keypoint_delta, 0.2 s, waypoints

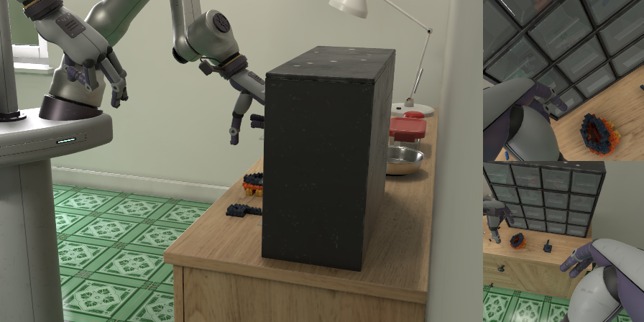R -257 187 1083, -2 86 51, 85 28 -44, 91, tips 17 -2 137, 27 105 138, 6 106 138, -11 31 88. L 42 332 1258, -2 100 3, -97 -3 24, 56, tips 17 2 137, 27 -104 138, 5 -36 98, -11 -31 88. Camera 435, 0 29 96, 100 -1 0

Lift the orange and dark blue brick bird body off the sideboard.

R501499501494499501502502497t500500500i500500500m500500500r500499500 L505522478501502490511498494t500501500i501499500m500500500r500500500
